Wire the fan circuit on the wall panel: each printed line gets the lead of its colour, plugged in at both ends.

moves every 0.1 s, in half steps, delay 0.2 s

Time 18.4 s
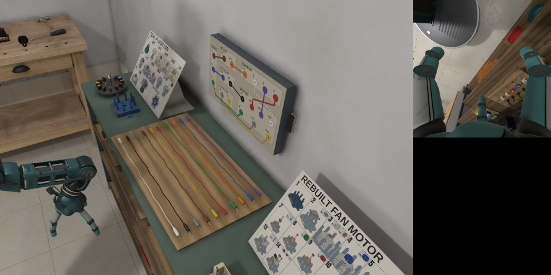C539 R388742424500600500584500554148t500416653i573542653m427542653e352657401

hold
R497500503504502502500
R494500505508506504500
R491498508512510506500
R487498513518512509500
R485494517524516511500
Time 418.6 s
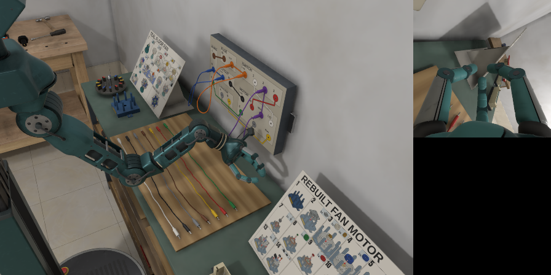C539 R543691434569528433450452428023t500480653i517510652m483510652e438696443

R506576511504504505500
R506568511504504505500
R505556509
R505540506503500503500
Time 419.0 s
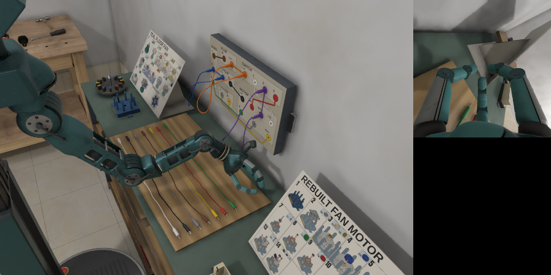C539 R545708436565532431448453429023t500480653i517510652m483510652e437696443

R503522503
hold
hold
hold
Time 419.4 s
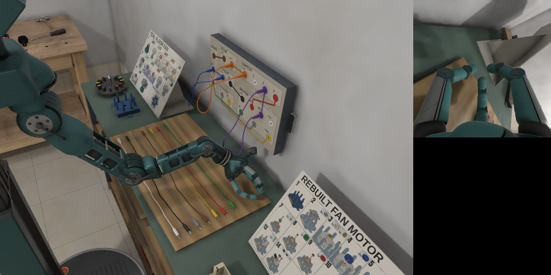C539 R546715437564534432449453428023t500480653i517510652m483510652e437696444

hold
R491498492505502503500
R480496485511504507500
R467494475514504511500
R459494472518504516500
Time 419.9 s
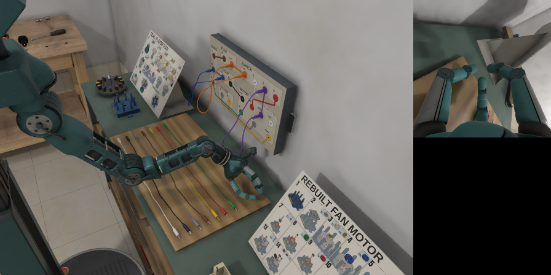C539 R544715436563537432449454427023t500480653i517510652m483510652e437696443

R458494470524504520500
R460494476525504521500
R470494485526506523500
R479498494529506523500
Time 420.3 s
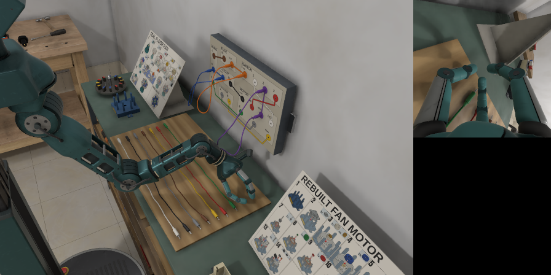C539 R536714431557554437452459422023t500480653i517510652m483510652e434699439

R487498500529506523500
R487500503527506524500
R488498504527506524500
R488500502529506523500
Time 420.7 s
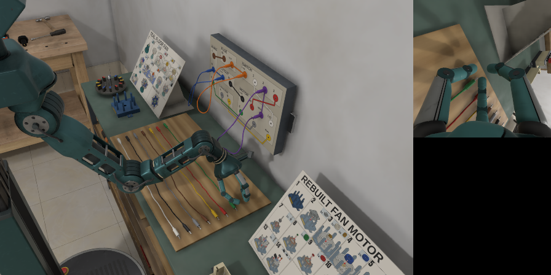C539 R531714430544574449455469416023t500480653i517510652m483510652e438696436

R488500502529506523500
R488500502529504523500
R488500502527504524500
R488500502526504523500
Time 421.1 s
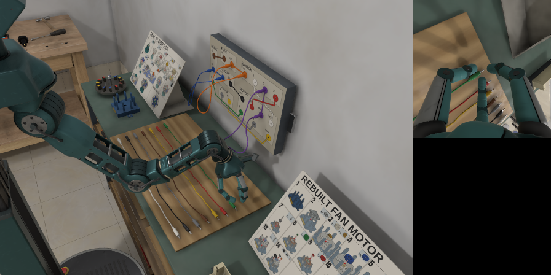C539 R528715432529589464456480413023t500480653i517510652m483510652e445692433

R490500503528506521500
R488500502528506521500
R488500502524504520500
R491500502519504518500
